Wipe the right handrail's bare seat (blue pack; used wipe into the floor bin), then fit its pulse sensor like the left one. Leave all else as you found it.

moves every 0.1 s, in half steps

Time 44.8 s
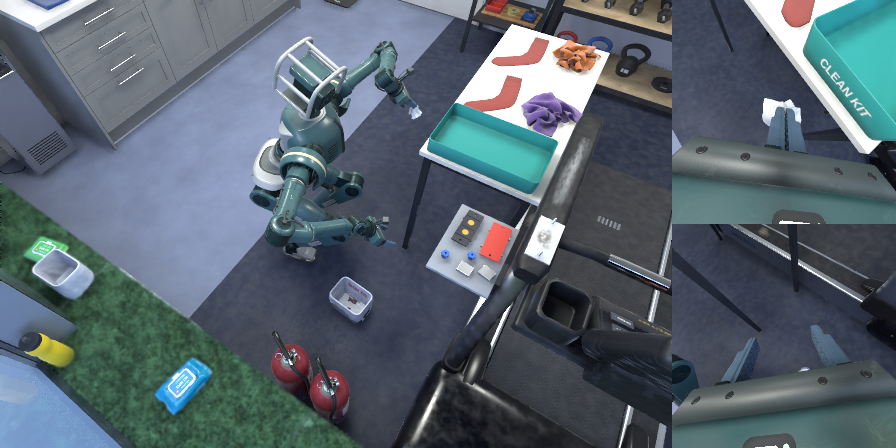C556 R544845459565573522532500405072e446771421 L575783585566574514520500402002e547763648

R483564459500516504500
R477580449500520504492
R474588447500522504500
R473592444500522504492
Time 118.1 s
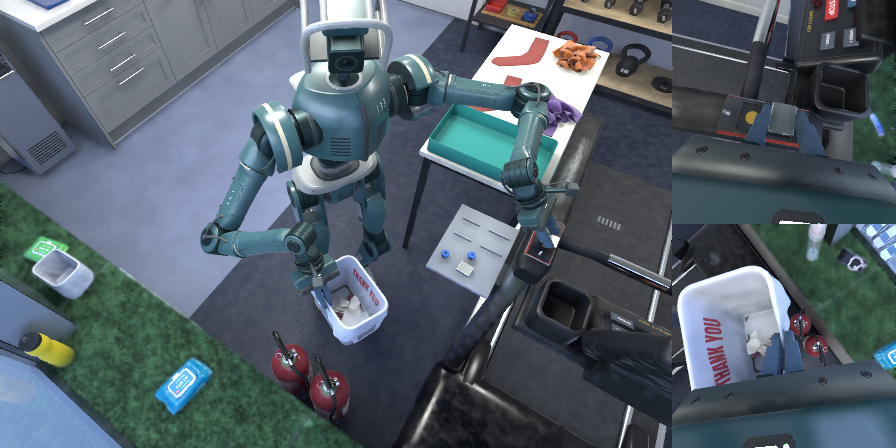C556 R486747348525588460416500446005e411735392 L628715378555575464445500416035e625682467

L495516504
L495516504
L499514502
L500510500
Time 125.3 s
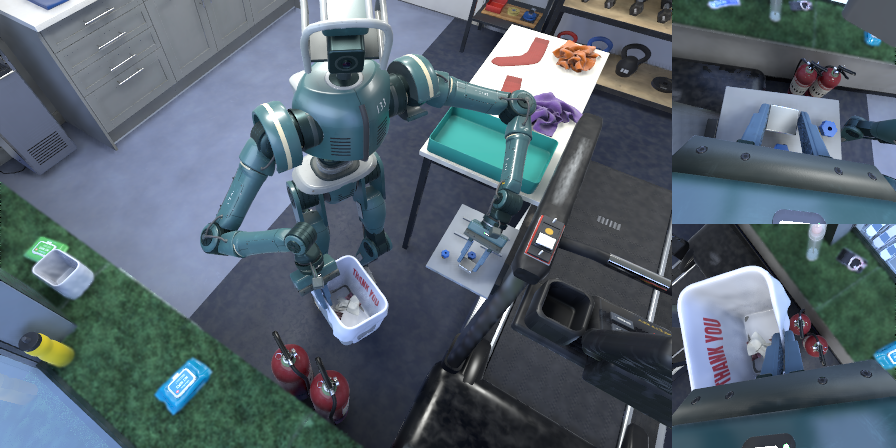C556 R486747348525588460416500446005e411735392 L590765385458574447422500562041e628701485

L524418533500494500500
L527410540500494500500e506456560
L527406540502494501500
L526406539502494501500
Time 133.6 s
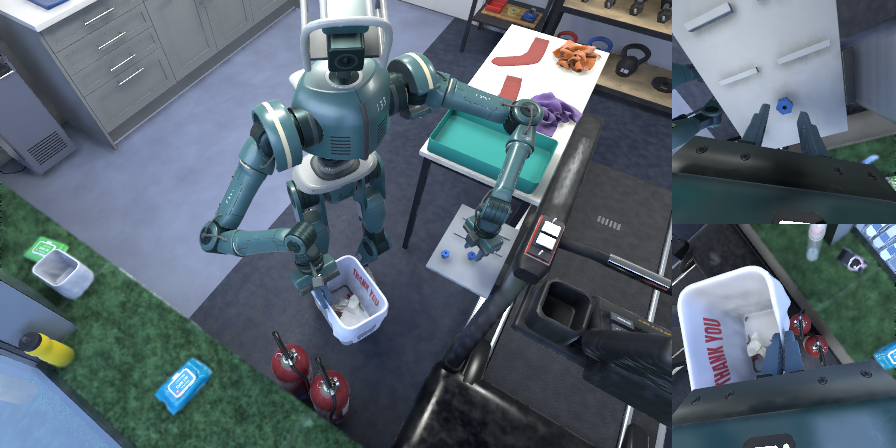C556 R486747348525588460416500446005e411734393 L596765396499600499543500410040e624694464

L502528504
L502518501
L500510500
hold
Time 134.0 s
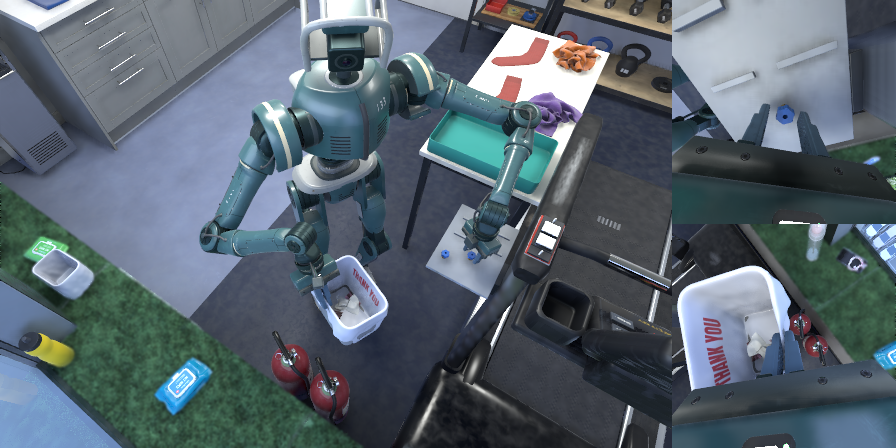C556 R486747348525588460416500446005e411734393 L596770397499600499543499410040e624696464

hold
hold
L500498500500500500460
hold
hold
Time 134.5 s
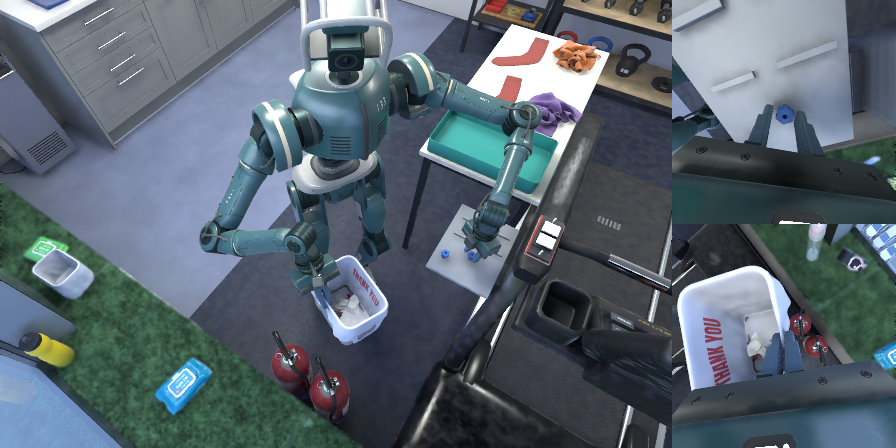C556 R486747348525588460416500446005e411734393 L596770396499600499543499410027e624696464

hold
hold
hold
L500494500
L500484500
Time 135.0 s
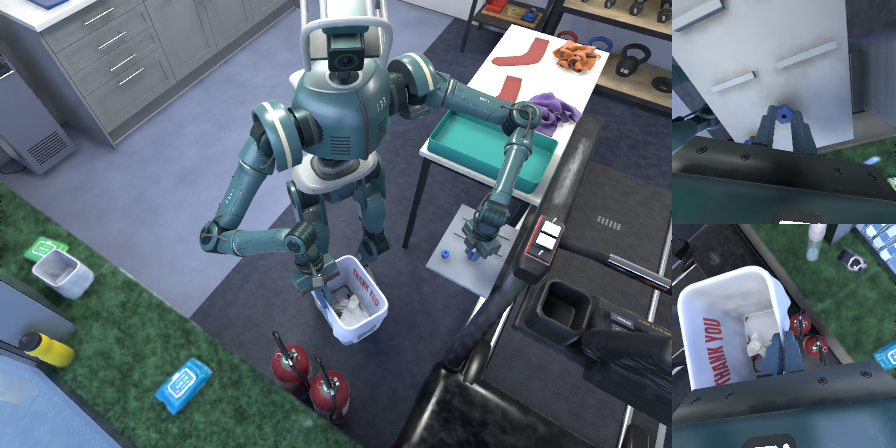C556 R486747348525588460416500446005e411734393 L596769396499600499543499410022e624696464

L502466504500496500500
L505444510500492500500
L511422516500484500500
L516410524502476501500e514458532
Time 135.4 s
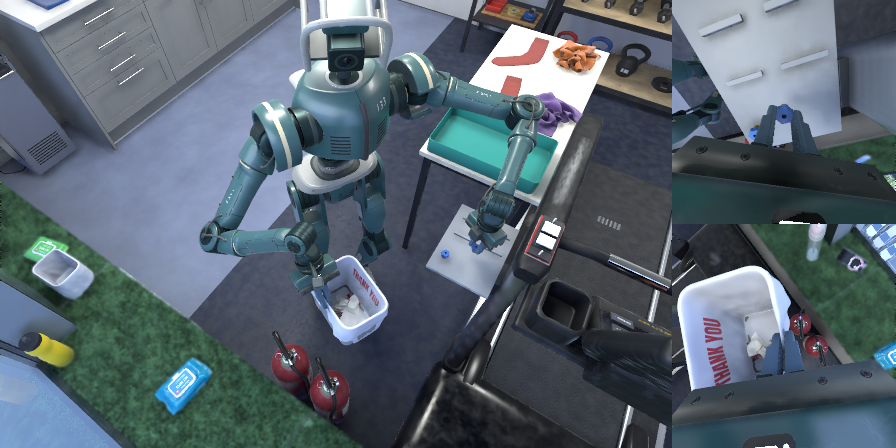C556 R486747348525588460416500446005e411734393 L597758399499600499548499412022e625692468

L518404528502470501500e513458536
L518400528500468500500e509458536
L519396526500466500500
L518400525502466501500
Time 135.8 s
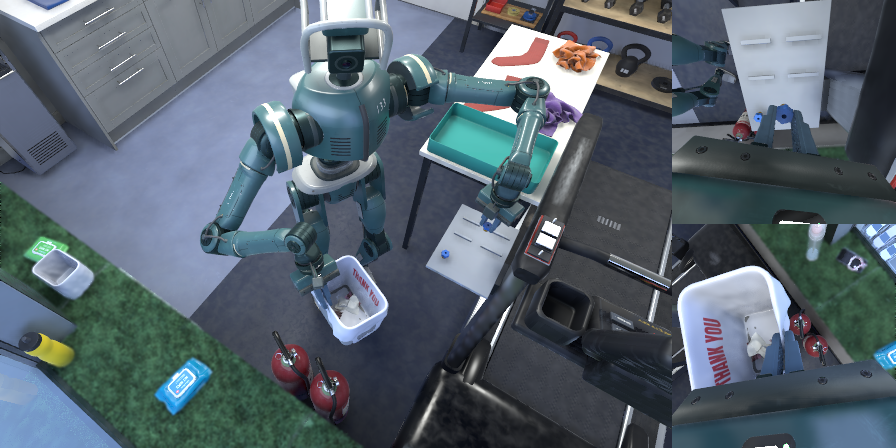C556 R486747348525588460416500446005e411736392 L601740404499600498565499424022e628683475

L523402521502466501500
L529410513503466499500
L547424500501468498500
L564442483500468500500
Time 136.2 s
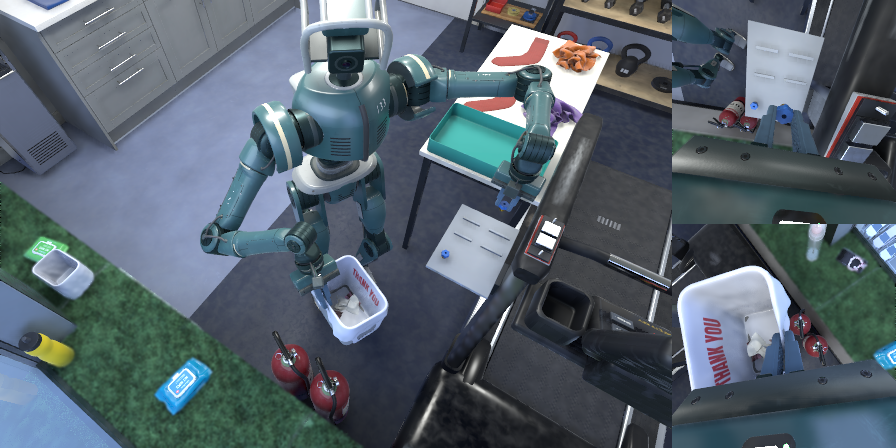C556 R486747348525588460416500446005e411735392 L608718407499600499583500444022e628677479

L580458469500466500500
L589470461501466498500
L588482455501468498500
L585496453501468498500
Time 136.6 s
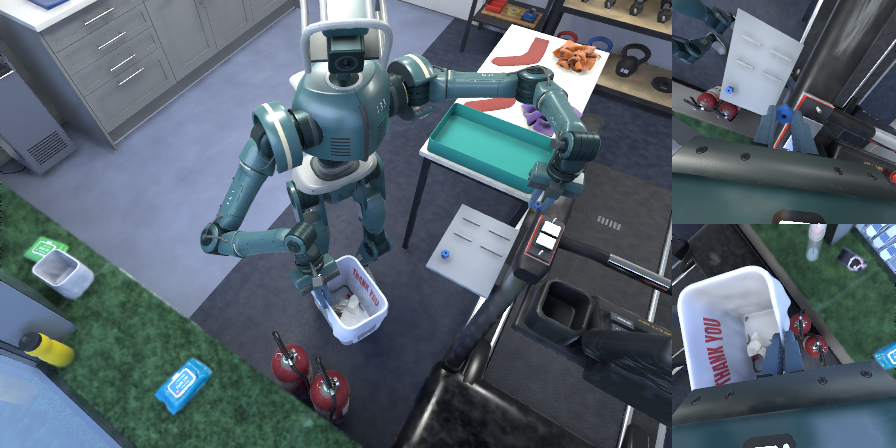C556 R486747348525588460416500446005e411735392 L623711401498600499593501464022e626674472

L570506458499474497500
L552510468499482497500
L530508481498490499500
L512504491
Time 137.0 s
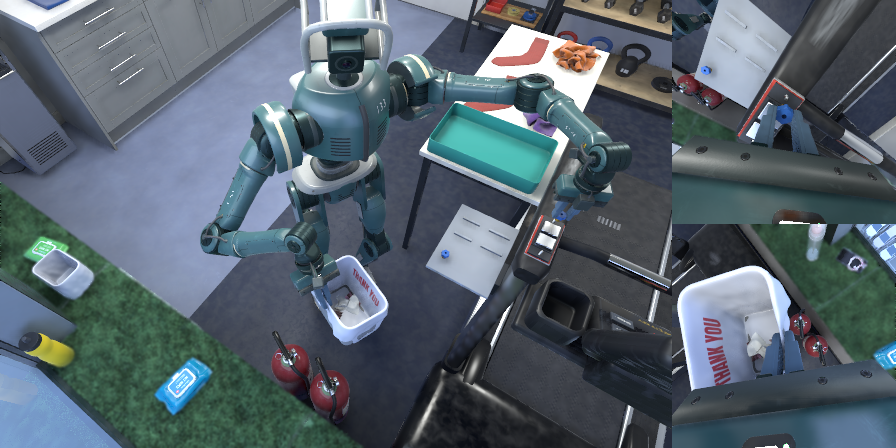C556 R486747348525588460416500446005e411735392 L637712393498600499598502481022e623674465

hold
hold
hold
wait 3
L499502509
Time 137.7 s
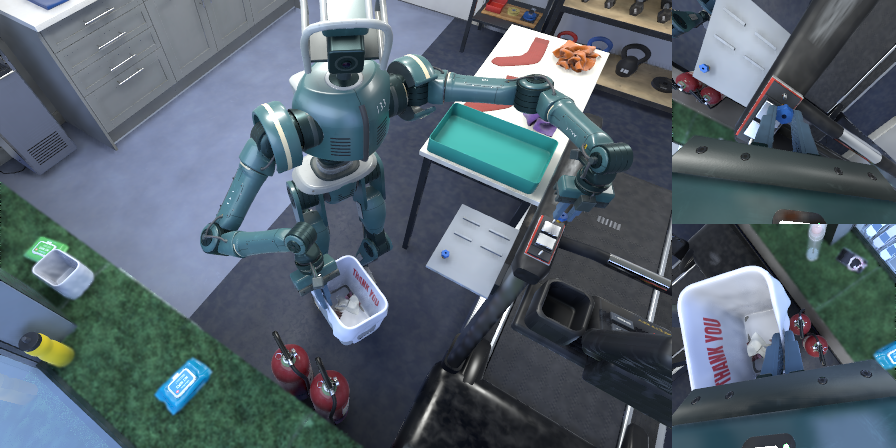C556 R486747348525588460416500446005e411735392 L637712393498600499598501481022e623674464

L500504516500502500500
L501510517500512500500e507498519
L500514512500526500500
L500516504500544500500
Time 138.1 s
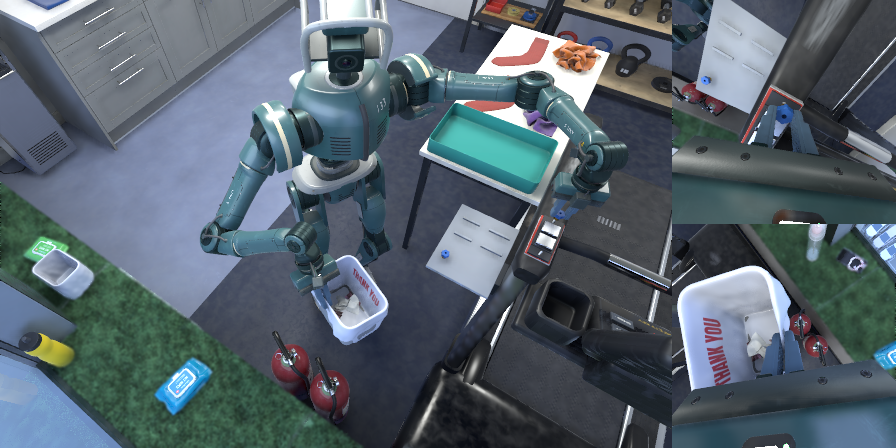C556 R486747348525588460416500446005e411735392 L637714396499600499595501468022e625674468

L499518502500554500500
L500518500500542500500
L502514501500520500500
L500508500
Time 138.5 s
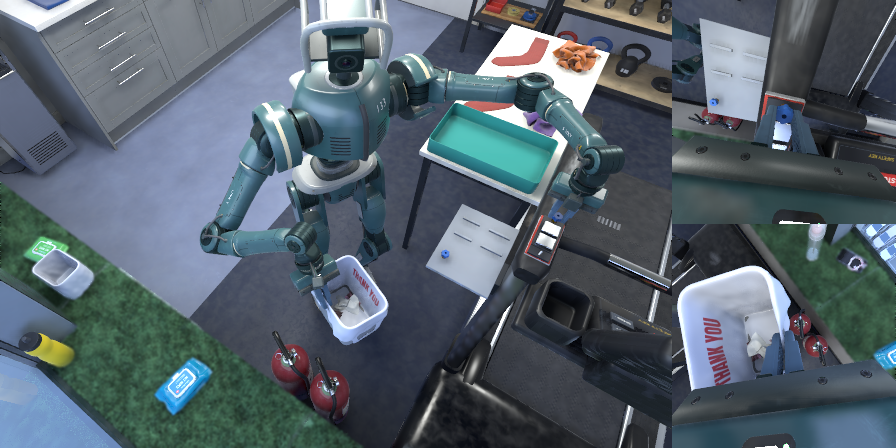C556 R486747348525588460416500446005e411735392 L637717396499600499584500446022e625676468

hold
hold
L499506502500544500500
L499506502500590500500
L499506502500610500500
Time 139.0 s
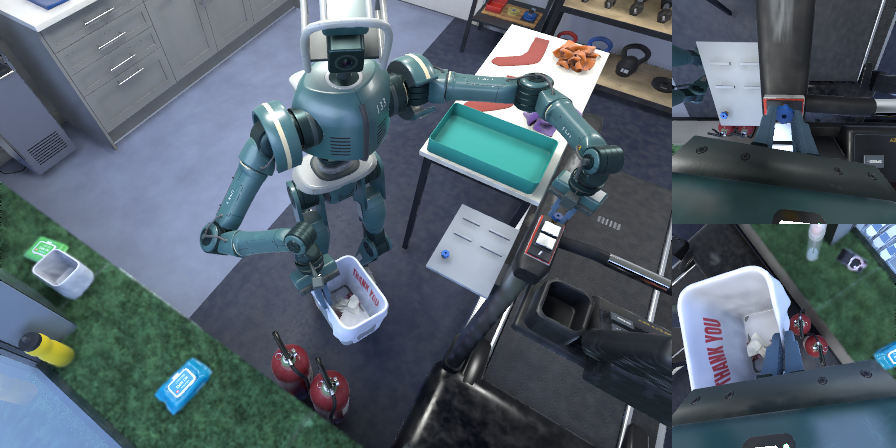C556 R486747348525588460416500446005e411735392 L637717396499600499563500422022e625676469

L499506502500610500500
L500506500502610501500
L500506500502612501500
L502506501499612502500
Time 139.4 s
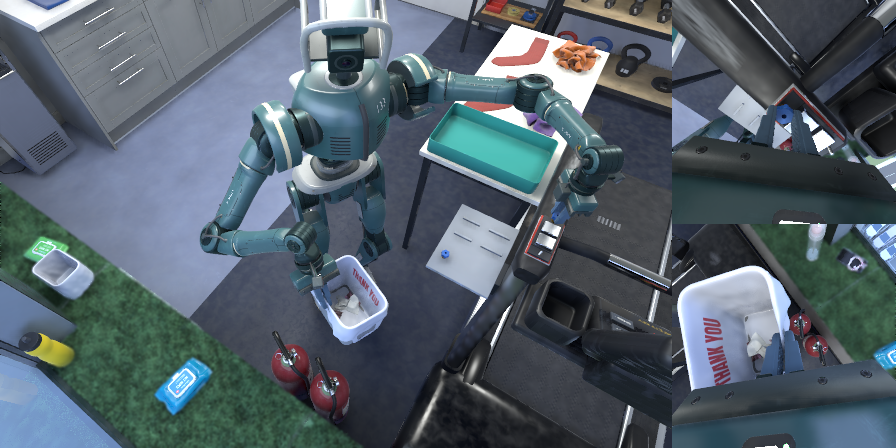C556 R486747348525588460416500446005e411735392 L637717396499600499498499400022e625677468

L502506501501610503500
L500506500502612501500
L500506500500612500500e501498503
L500506500501610503500
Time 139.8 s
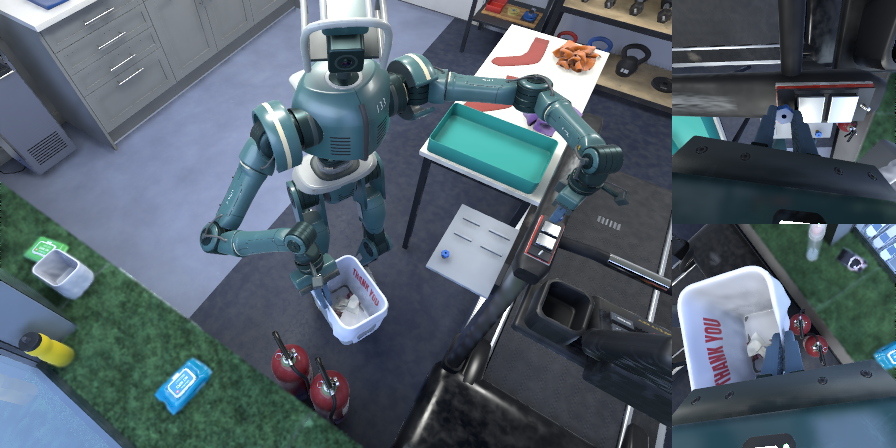C556 R486747348525588460416500446005e411735392 L637717396499600498419498441022e625677469

L500506500502612501500
L500504500502610501500
L500504500502610501500
L500504500502612501500
